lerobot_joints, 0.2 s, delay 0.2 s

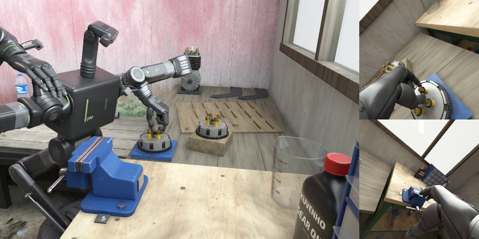R joints 164 90 -75 126 -80 103 -144, 329 -378 303, 34 0 -94, 94 0 34, 96, tips 15 -12 123, 21 106 124, 4 106 125, -13 107 122, -28 104 102. L joints 126 13 -88 113 77 -103 111, 458 -13 102, 0 0 -100, -97 -25 0, 8, tips 15 -30 124, 16 -63 125, 6 -44 74, -10 -40 66, -22 -39 59. Torso joints 126. Base. Camera 1056 -906 541, -46 82 -34, 87 50 2
{"right_j1.pos": 163.6, "right_j2.pos": 90.3, "right_j3.pos": -75.5, "right_j4.pos": 125.9, "right_j5.pos": -80.4, "right_j6.pos": 102.9, "right_j7.pos": -143.6, "right_grip.pos": 100, "right_thumb_x.pos": 15.0, "right_thumb_y.pos": -12.0, "right_thumb_z.pos": 123.1, "right_index_x.pos": 21.1, "right_index_y.pos": 105.6, "right_index_z.pos": 124.2, "right_middle_x.pos": 3.9, "right_middle_y.pos": 106.3, "right_middle_z.pos": 125.3, "right_ring_x.pos": -12.5, "right_ring_y.pos": 106.7, "right_ring_z.pos": 121.6, "right_little_x.pos": -28.2, "right_little_y.pos": 104.4, "right_little_z.pos": 102.2, "left_j1.pos": 125.6, "left_j2.pos": 13.3, "left_j3.pos": -88.2, "left_j4.pos": 113.2, "left_j5.pos": 76.9, "left_j6.pos": -102.6, "left_j7.pos": 110.9, "left_grip.pos": 9, "left_thumb_x.pos": 14.8, "left_thumb_y.pos": -30.5, "left_thumb_z.pos": 123.9, "left_index_x.pos": 15.5, "left_index_y.pos": -63.3, "left_index_z.pos": 125.2, "left_middle_x.pos": 6.4, "left_middle_y.pos": -44.0, "left_middle_z.pos": 73.8, "left_ring_x.pos": -9.7, "left_ring_y.pos": -40.0, "left_ring_z.pos": 65.7, "left_little_x.pos": -21.5, "left_little_y.pos": -39.5, "left_little_z.pos": 59.4, "t1.pos": 125.6, "forward.pos": 0.0, "left.pos": 0.0, "turn_left.pos": 0.0}

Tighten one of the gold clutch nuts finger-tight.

{"right_j1.pos": 163.7, "right_j2.pos": 90.3, "right_j3.pos": -75.6, "right_j4.pos": 125.9, "right_j5.pos": -80.4, "right_j6.pos": 102.8, "right_j7.pos": -143.6, "right_grip.pos": 100, "right_thumb_x.pos": 14.9, "right_thumb_y.pos": -12.0, "right_thumb_z.pos": 123.1, "right_index_x.pos": 21.1, "right_index_y.pos": 105.6, "right_index_z.pos": 124.2, "right_middle_x.pos": 3.9, "right_middle_y.pos": 106.3, "right_middle_z.pos": 125.3, "right_ring_x.pos": -12.6, "right_ring_y.pos": 106.7, "right_ring_z.pos": 121.6, "right_little_x.pos": -28.2, "right_little_y.pos": 104.3, "right_little_z.pos": 102.2, "left_j1.pos": 129.7, "left_j2.pos": 10.5, "left_j3.pos": -92.3, "left_j4.pos": 110.3, "left_j5.pos": 81.7, "left_j6.pos": -103.3, "left_j7.pos": 119.2, "left_grip.pos": 9, "left_thumb_x.pos": 14.1, "left_thumb_y.pos": -30.7, "left_thumb_z.pos": 123.9, "left_index_x.pos": 15.4, "left_index_y.pos": -63.6, "left_index_z.pos": 125.2, "left_middle_x.pos": 6.3, "left_middle_y.pos": -44.4, "left_middle_z.pos": 73.4, "left_ring_x.pos": -9.7, "left_ring_y.pos": -39.9, "left_ring_z.pos": 65.1, "left_little_x.pos": -21.4, "left_little_y.pos": -39.5, "left_little_z.pos": 59.5, "t1.pos": 125.5, "forward.pos": -0.1, "left.pos": 0.0, "turn_left.pos": 0.0}
